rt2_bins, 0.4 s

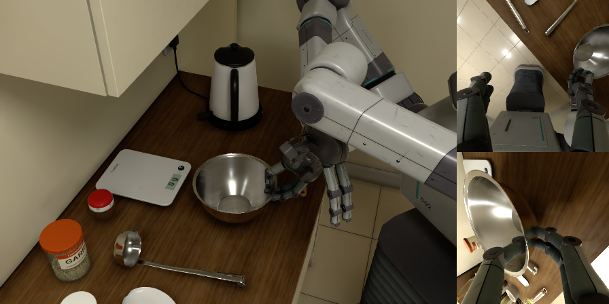R 451 -249 999, 52 -28 -81, -71 38 -59, 0, tips 0 -8 145, 12 8 146, -12 9 146. L 488 -41 1218, 0 0 -100, 0 -100 0, 126, tips 0 75 145, 12 -74 147, -12 -74 147. Camera 880 437 1830, -31 -68 -66, -91 42 -1

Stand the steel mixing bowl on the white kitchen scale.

0 129 128 130 128 128 128 255 128 128 128 128 128 128 128 128 128 128 128 128 128 128 128 0 128 128 128 128 128 128 128 128 128
